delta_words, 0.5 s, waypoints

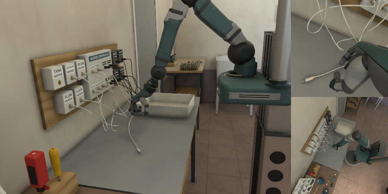R -54 412 1062, 0 95 -32, -86 17 49, 12, tips 17 28 107, 17 66 108, 6 44 74. Base. Camera 566, -2 28 96, 100 5 0

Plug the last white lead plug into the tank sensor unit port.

R right 10 down 65 near 40 tipaway 16 ccw 30 tipleft 5 open 1t499500500i500500500m500500500 B500500500
